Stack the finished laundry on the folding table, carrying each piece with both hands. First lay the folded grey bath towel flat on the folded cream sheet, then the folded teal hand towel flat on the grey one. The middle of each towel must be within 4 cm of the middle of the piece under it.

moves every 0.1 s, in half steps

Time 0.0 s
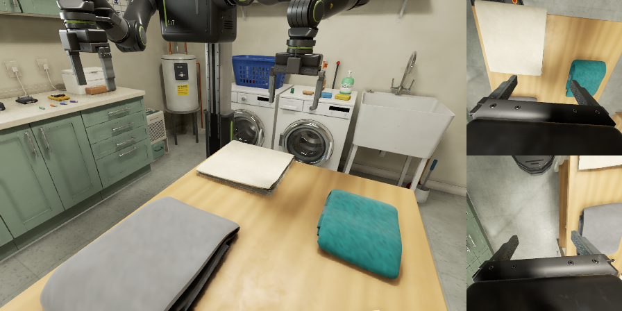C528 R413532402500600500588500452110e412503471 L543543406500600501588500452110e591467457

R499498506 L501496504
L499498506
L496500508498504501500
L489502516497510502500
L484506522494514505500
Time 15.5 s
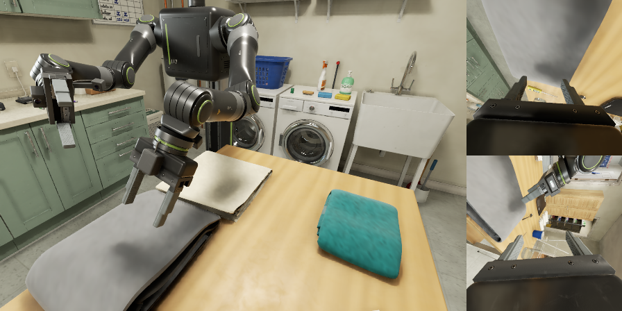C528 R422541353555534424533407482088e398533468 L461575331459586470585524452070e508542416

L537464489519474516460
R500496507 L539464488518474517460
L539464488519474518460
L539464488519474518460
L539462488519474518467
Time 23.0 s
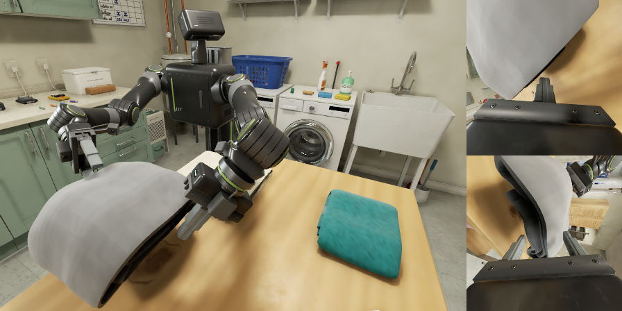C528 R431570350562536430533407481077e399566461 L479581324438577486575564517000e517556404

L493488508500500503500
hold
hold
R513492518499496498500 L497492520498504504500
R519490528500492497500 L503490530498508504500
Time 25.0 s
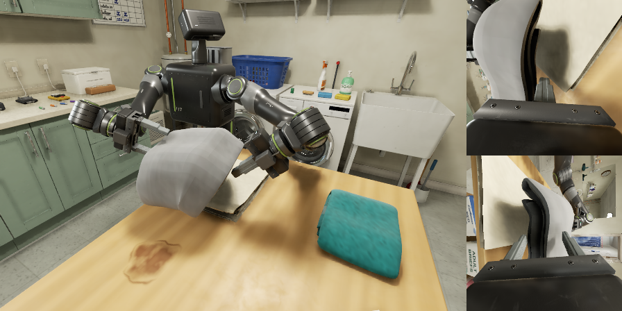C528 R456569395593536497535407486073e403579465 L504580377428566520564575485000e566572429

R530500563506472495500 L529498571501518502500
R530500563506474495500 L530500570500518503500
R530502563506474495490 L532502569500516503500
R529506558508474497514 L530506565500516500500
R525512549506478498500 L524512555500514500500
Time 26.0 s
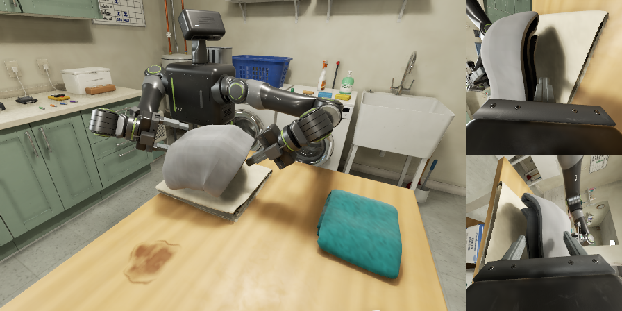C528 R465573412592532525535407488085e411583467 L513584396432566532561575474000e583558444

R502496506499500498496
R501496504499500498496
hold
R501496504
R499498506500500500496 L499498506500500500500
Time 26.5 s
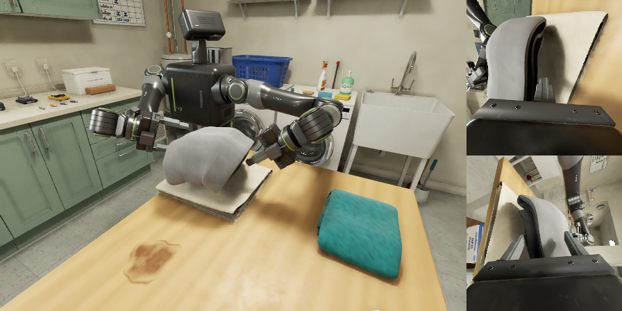C528 R465573412592532525535407488081e411583467 L513584396432566532561575474000e583558444

R499498506500500500496
hold
hold
R501496504499500498496
hold
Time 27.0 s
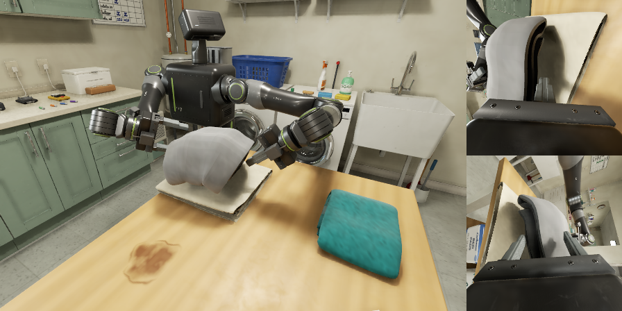C528 R464573412591532525536407488079e411583467 L514584396432566532561575474000e583558444

hold
hold
hold
R501496504499500498496
R501498504 L498498504
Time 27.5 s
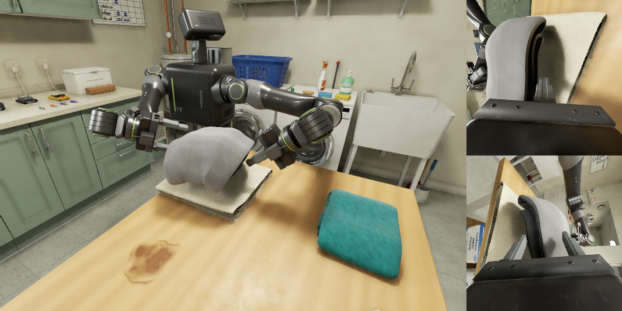C528 R464573412591532525536407488074e411583466 L514584396432566532561575474000e583558444

R502504506499500498503 L499504506
R502514506 L502512506
R503522508499498498500 L502520506
R503526508499496498500 L502524506
R502528506 L502526506
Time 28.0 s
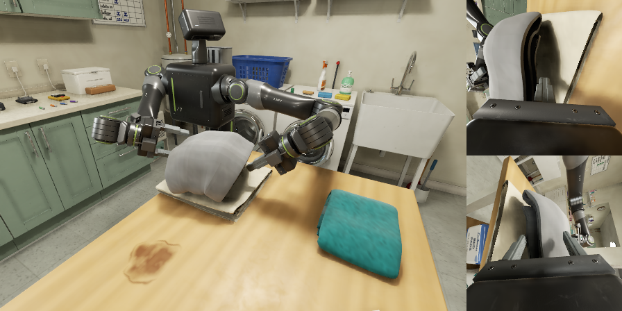C528 R465578413591532527535407489077e411585467 L514589397432566533561575474000e583560445

R502526506500500500511 L501526504
R499524506 L500524503
R498520504 L498518504
R498512504 L498512504
R496506505 L501506504
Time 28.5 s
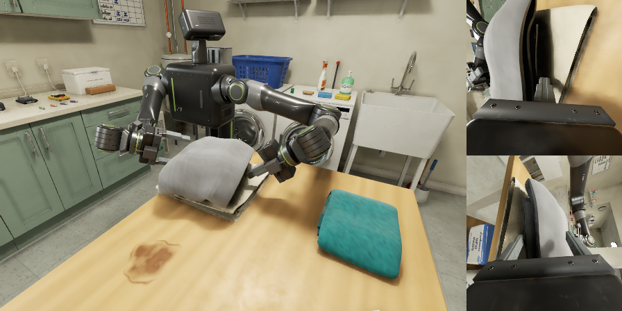C528 R465584413591532526536407489088e412588469 L514595397432566532561575474000e583564445

R493502508 L507500502
R486498508 L513498500
R482498509 L519498498
R476498511 L522496496
R472496513 L526494495
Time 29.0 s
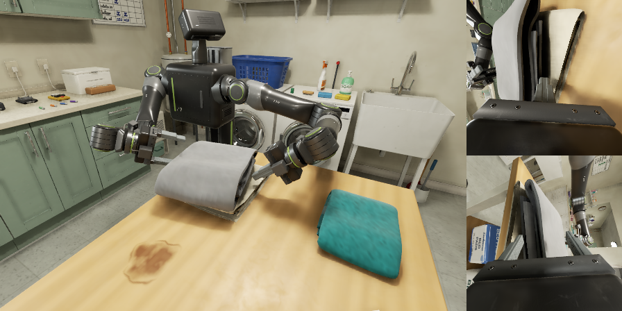C528 R460584414591532526536407489088e410590470 L519595395432566532561575474000e584563446

R472496513 L526494495
R477496510 L523496497
R486496508 L514498499
R494498505
R498498504
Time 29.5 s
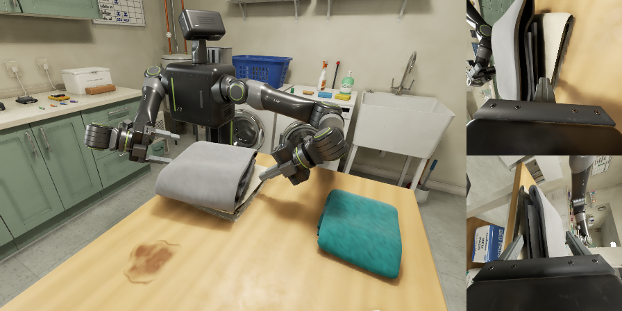C528 R456584416591532526536407489088e407592470 L523595394432566532561575474000e584562446

hold
hold
hold
hold
R498500501
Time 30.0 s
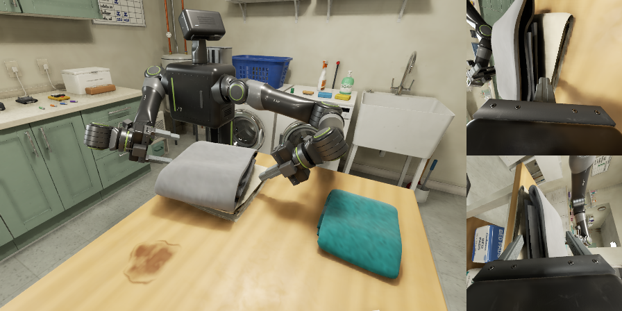C528 R456584416591532526536407489088e407592470 L523595394432566532561575474000e584562446

R497500500
hold
hold
hold
R500496503 L501494504
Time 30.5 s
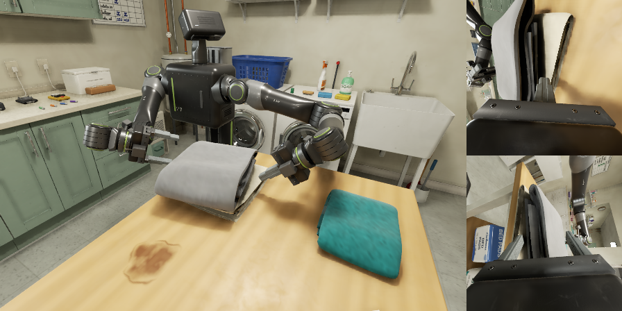C528 R456584415591532526536407489088e407591470 L523595394432566532561575474000e584562446

R500484503e499480496 L501484504e496496495
R498468504e498464497 L499468506e496480495
R499454506e498452497 L499452506e496466495
R499446506e499448496 L499446506e496462495
R501448504e499448496 L501448504e495464494
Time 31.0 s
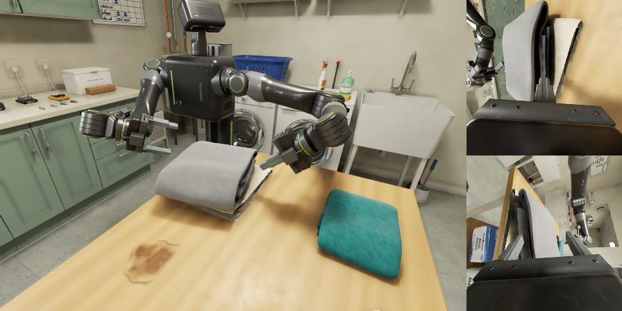C528 R456575415591532526535407489088e407583470 L523586394432566532561575474000e584553446

R500456503e499450496 L500454503e495468494
R500462503e499454498 L500460503e495472496
R498472504e500460500 L499472506e495480496
R498486504 L499486506
hold
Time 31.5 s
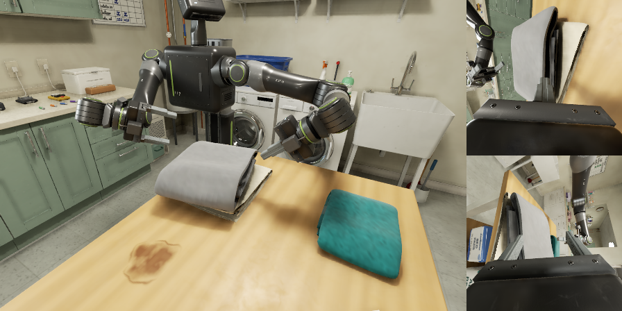C528 R455566415591532526536407489088e407573470 L523577394432566532561575474000e584544446

hold
hold
hold
R498500501499502498500 L504498502499498498500
R495502494497506500481 L510500497498496494540
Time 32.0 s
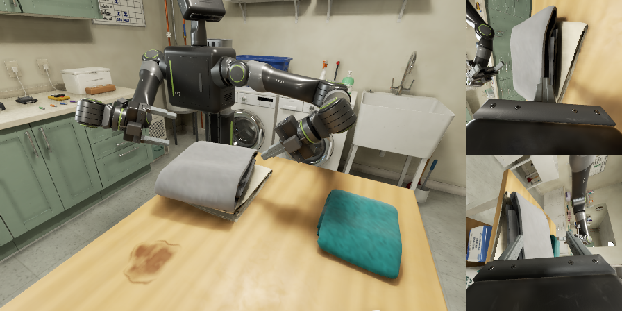C528 R455567415592531525535407489088e407573470 L524577394432567532562574475000e584544446

R488508481497512502500 L523502487496492488540
R483514470494518502500 L535502476494486485540
R476520458491526504500 L547504469490480480540
R471522449489532506500 L556506465489478476540
R467524447488534504500 L559504463489476473540
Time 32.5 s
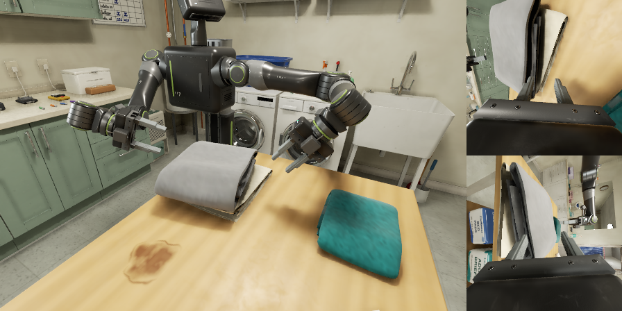C528 R449572403593536502536407488069e403575471 L536579385442580516578560481049e585537447

R467526443488536504500 L561504461489476473540
R467526443488536504500 L561504461489476473540
R468524444488534504500 L561504461488476474539
R466524445489534506500 L561504461488476474500
R465524444489536506500 L562504463488476471500
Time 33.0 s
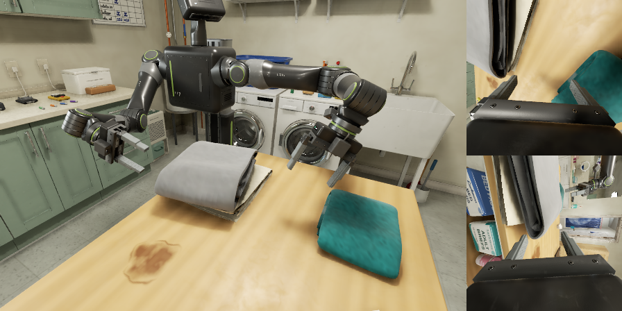C528 R440580387587538468536408486069e400579474 L553581372463593496593537496110e586532448

R465524444488536504500 L562504463488476471500
R463524445488536504500 L562502463488476474500
R463524445488534504500 L562502463488476474500
R465522447488534504500 L563502464489476473500
R465522447489536506500 L562502466489476473500
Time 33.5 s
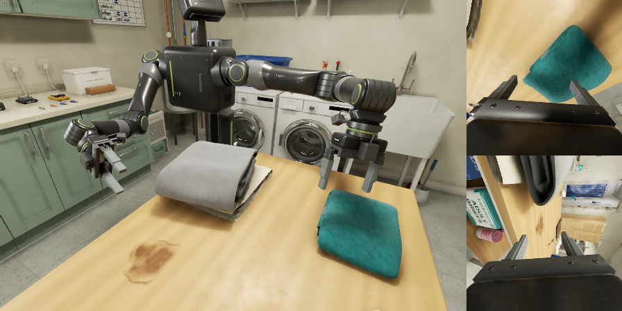C528 R430587370569537438535408484069e400582476 L571582361490598480598513515110e584536445

R463524445489536506500 L557506467488478474500
R463524448488534504500 L548514474491482479500
R463522451490534503500 L536524481494486485500
R467518457491530502500 L520534490494492489500
R475512467492524503500 L509536498
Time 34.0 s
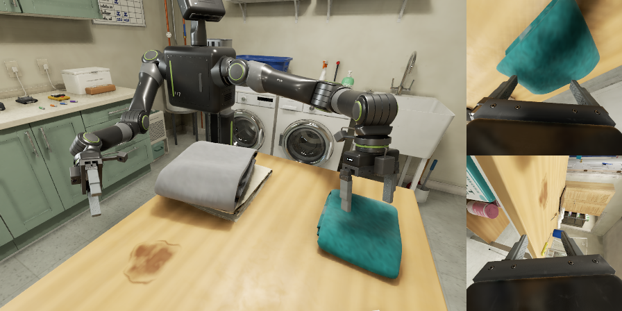C528 R420593356547532417533407483069e402581475 L581589354508596474596500528110e581544442

R486506481494516502500 L502528503499498498500
R491502492496510501500 L501518504
hold
hold
R501496504 L498496504
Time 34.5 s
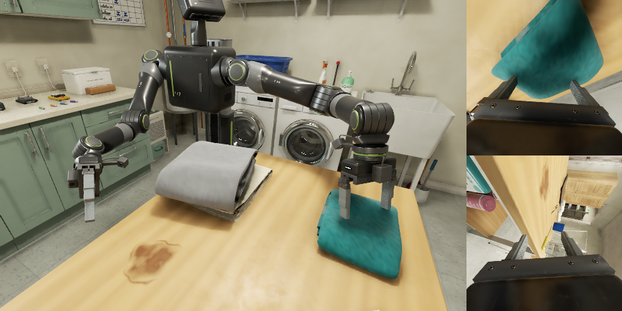C528 R418594354541530414533407483069e402580475 L581593354508596474596500528110e581547442

hold
hold
hold
hold
R502496506
